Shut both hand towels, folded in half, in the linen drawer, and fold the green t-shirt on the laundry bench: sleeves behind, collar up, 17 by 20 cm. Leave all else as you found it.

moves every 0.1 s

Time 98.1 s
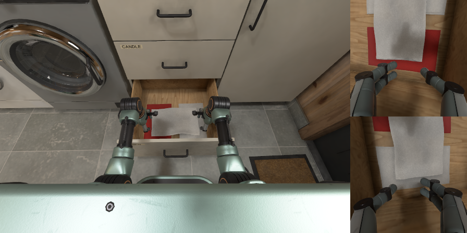C560 R537687345485597517500483599048t500467645i512532647m488532647e549626255 L464687342513598518506517402048t500533645i512468646m488468646e455627253 E500560

hold
hold
R500499500 L500499501
hold
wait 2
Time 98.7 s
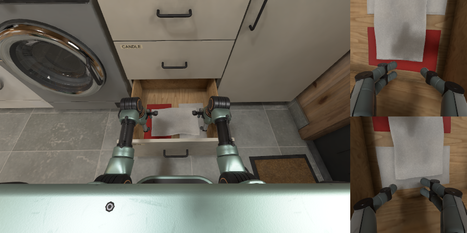C560 R537687345485597517500483599048t500467645i512532647m488532647e549626255 L464687343513598518506517402048t500533645i512468646m488468646e455627253 E500560

R503488502500500499500 L497488501500500501500
R506477503499500498500 L494477502500500502500
R508467505499500497500 L491467504499501503500
R509464505499500496500 L490464504499501503500
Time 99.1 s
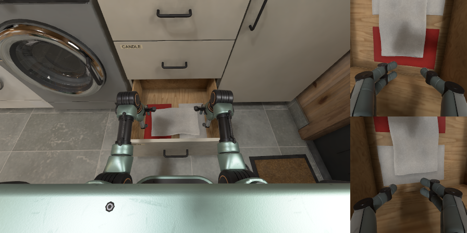C560 R539679346488598516499484599048t500467645i512532647m488532647e549626257 L462679344511598517505517401048t500533645i512468646m488468646e455626254 E500560

R509461505499500496500 L489461505499500503500
R510460505499500497500 L489461505499500504500
R510461506499500497500 L489461505498500504500
R510462505498500496500 L490462504498500503500
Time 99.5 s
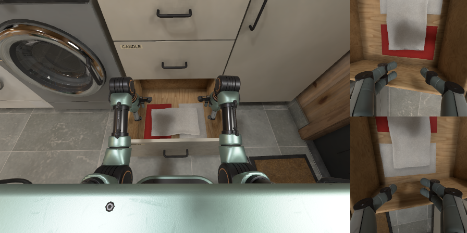C560 R544661348493599515498485599048t500467645i512532647m488532647e549624262 L457661346506599515504515401048t500533645i512468646m488468646e454625259 E500560

R508466504 L491466504499500503500
R506472504499500498500 L493472503499500503500
R504483502 L496482502
L498493500
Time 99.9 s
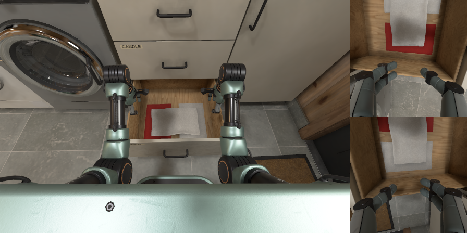C560 R546652350496599514498486599048t500467645i512532647m488532647e549622267 L454652347503599514503514401048t500533645i512468646m488468646e454623265 E500560

R501498500500500499500
hold
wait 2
R499498499 L500498500
R499495499e500495500 L500495500e500495500
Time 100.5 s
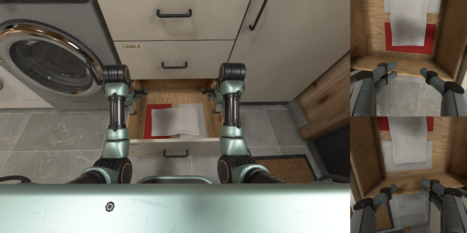C560 R547652350497599513498486599048t500467645i512532647m488532647e549622268 L454652347503599514503514401048t500533645i512468646m488468646e454623265 E500560

R500491500e500491500 L500490499e500491500
R500487500e501487500 L500487499e500488500
R500485499e501485500 L500485499e500485500
R500481499e500481500 L500481500e500481500
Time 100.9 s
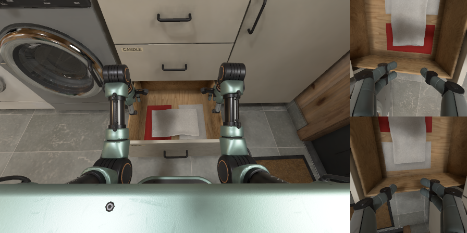C560 R546651350496599513498486599048t500467645i512532647m488532647e549622267 L454651347503599514503514401048t500533645i512468646m488468646e454623265 E500560

R500478499e500479500 L500478500e500479500
R500474500e500478502 L500475500e500478501
R500472500e500478503 L500473499e500478502
R500474500e500478502 L500474500e500478502
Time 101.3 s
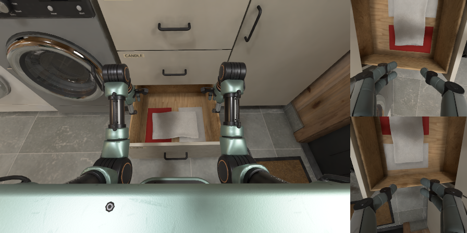C560 R547650350496599514498486599048t500467645i512532647m488532647e549622268 L454650347503599514503514401048t500533645i512468646m488468646e454623265 E500560

R500475499e500478501 L500475500e500477501
R500479499e500478500 L500478499e500478500
R500478500e500478500 L500478499e500478500
R500478500e501478500 L500478499e500478500
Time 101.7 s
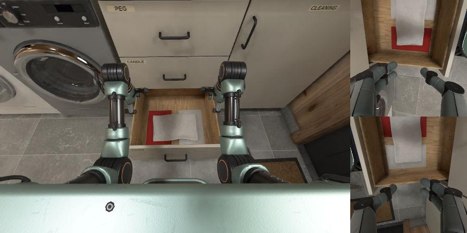C560 R546650350496599514498486599048t500467645i512532647m488532647e549620268 L454650347503599514503514401048t500533645i512468646m488468646e454621265 E500560

R500477499e500478501 L501478499e500478500
R500476499e500478500 L500476500e500477501
R500478499e500478500 L500477500e500478500
R500478500e500479501 L500477499e499479501
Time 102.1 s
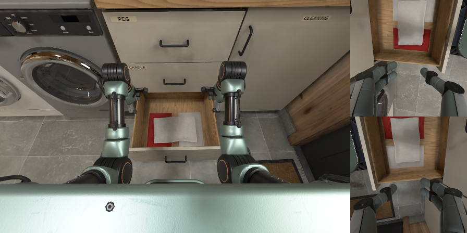C560 R546650350496599514498486599048t500467645i512532647m488532647e549622268 L454650347503599514503514401048t500533645i512468646m488468646e454622265 E500560

R500478500e500479501 L500478499e500479500
R500478499e500479501 L500479499e500479500
R500479499e500479500 L500479500e499479500
R500478499e501478500 L500478500e499478500
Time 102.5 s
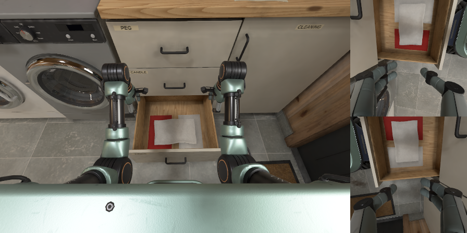C560 R547650350497599514498486599048t500467645i512532647m488532647e549622268 L454650347503599514503514401048t500533645i512468646m488468646e454622265 E500560

R500477499e500478501 L500477500e500478501
R500477500e500478501 L500477499e500478500
R500477500e500478501 L500477499e500478500
R500478499e501478500 L500478499e500478500
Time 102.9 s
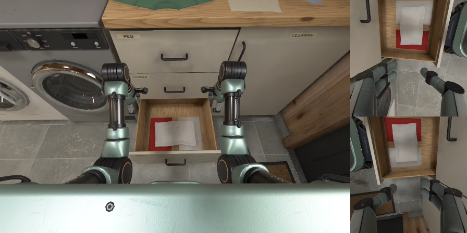C560 R546650350497599514498486599048t500467645i512532647m488532647e549620268 L454650347503599514503514401048t500533645i512468646m488468646e454621265 E500560

R500478499e501478500 L500478499e499478500
R500477499e500478501 L500477499e500478500
R500477500e500478501 L500477500e500478501
R500478500e500478501 L500478500e500478501
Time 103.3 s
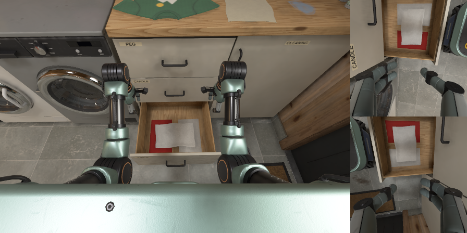C560 R547650350497599514498486599048t500467645i512532647m488532647e549622268 L454650347503599514503514401048t500533645i512468646m488468646e454622265 E500560

R500478499e500478501 L500478499e500478500
R500476499e500477501 L500476499e500478500
R500477499e500478500 L500477499e500478500
R500478499e500479501 L500478499e500479501
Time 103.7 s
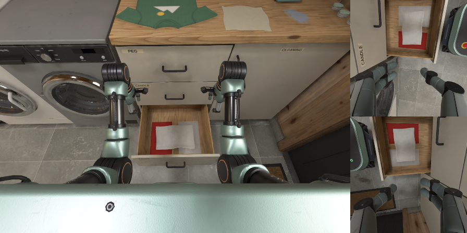C560 R547650350497599514498486599048t500467645i512532647m488532647e549621268 L454650347503599514503514401048t500533645i512468646m488468646e454621265 E500560

R500479499e501479500 L500479499e499479500
R500478499e501478501 L500478500e499478501
R500477499e500478501 L500477499e500478501
R500477500e500478501 L500477500e500478501
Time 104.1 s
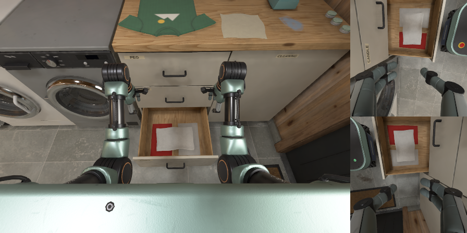C560 R547650349496599513498486599048t500467645i512532647m488532647e549622268 L454650347503599514503514401048t500533645i512468646m488468646e454622265 E500560

R500477500e500478501 L500477499e500478501
R500478499e500478501 L500478499e500478501
R500478499e501478500 L500478499e499478500
R500478499e501478500 L500478499e500478500
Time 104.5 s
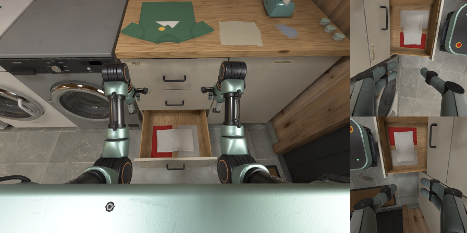C560 R547650350497599514498486599048t500467645i512532647m488532647e549621268 L454650347503599514503514401048t500533645i512468646m488468646e454621265 E500560

R500476499e500477501 L500476499e500477501
R500477499e500478501 L500477499e500478501
R500480499e501479500 L500480500e499479500
R500483499e501479499 L500483500e499479499
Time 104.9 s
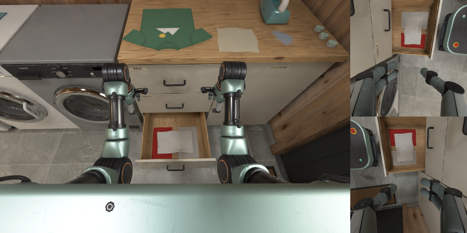C560 R546650350496599514498486599048t500467645i512532647m488532647e549622268 L454650347503599514503514401048t500533645i512468646m488468646e454623265 E500560

R500487499e501482499 L500486499e499482499
R500490499e501488500 L500490499e500488499
R500493499e500494501 L500493499e500494500
hold
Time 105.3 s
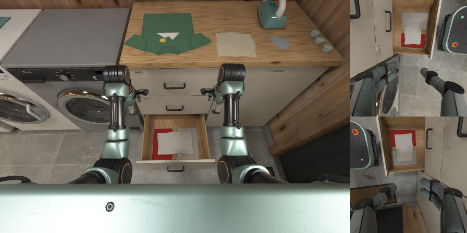C560 R547652349496599513498486599048t500467645i512532647m488532647e549622267 L454652347503599514503514401048t500533645i512468646m488468646e454623264 E500560

hold
hold
hold
R500497499 L500497499
R500492499e501493501 L500493499e500494501
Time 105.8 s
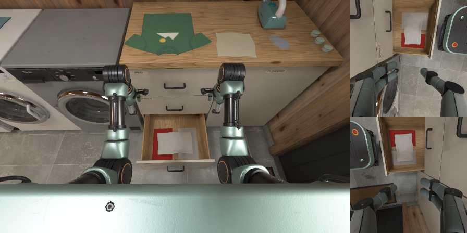C560 R546652349497599513498486599048t500467645i512532647m488532647e549622267 L454652347503599514503514401048t500533645i512468646m488468646e454623264 E500560

R500486500e501487501 L500487499e500487501
R500480500e501480501 L500480499e500481501
R500476499e500478502 L500475499e500478502
R500471499e500476503 L500470499e500476503
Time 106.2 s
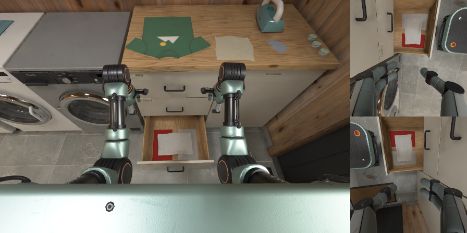C560 R546651350496599514498486599048t500467645i512532647m488532647e549621267 L454651347503599514503514401048t500533645i512468646m488468646e454621265 E500560

R500473499e500477502 L500474499e500477502
R500476499e500477501 L500476499e500477501
R500478499e500478500 L500479499e500478501
R500478499e500479501 L500478499e500479501
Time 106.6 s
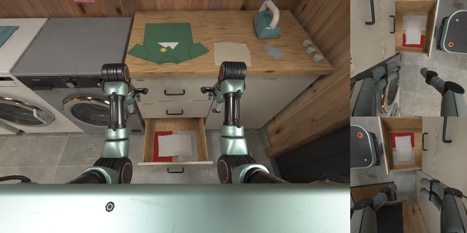C560 R547650350497599514498486599048t500467645i512532647m488532647e549622268 L454650347503599514503514401048t500533645i512468646m488468646e454623265 E500560

R500478499e500479501 L500478499e500479501
R500479499e500479501 L500478499e500479501
R500478499e500478501 L500478499e500478501
R500477499e500478501 L500478499e500478501
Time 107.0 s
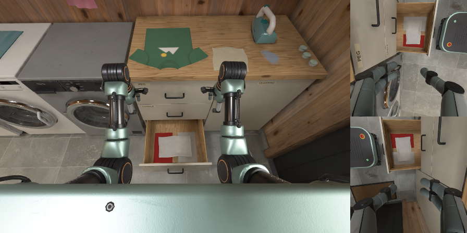C560 R547650350497599514498486599048t500467645i512532647m488532647e549622268 L454650347503599514503514401048t500533645i512468646m488468646e454623265 E500560

R500477499e500478501 L500478499e500478501
R500478499e501478501 L500478499e499478501
R500479499e501478501 L500478499e499478501
R500478499e501478501 L500477499e500478501
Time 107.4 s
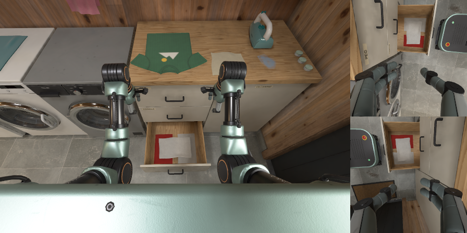C560 R547650350496599514498486599048t500467645i512532647m488532647e549622268 L454650347503599514503514401048t500533645i512468646m488468646e454623265 E500560

R500478499e500478501 L500478499e500478501
R500479499e500478500 L500479499e500478500
R500483499e501479499 L500483499e499479499
R500488498e501485499 L500488499e499484499
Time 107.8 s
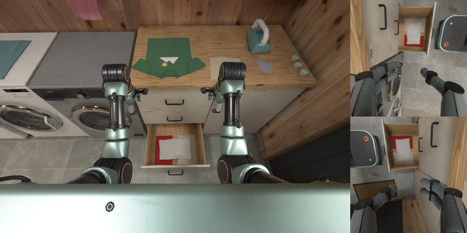C560 R546651350497599514498486599048t500467645i512532647m488532647e549621267 L454650347503599514503514401048t500533645i512468646m488468646e454622265 E500560

hold
R500498499
hold
hold
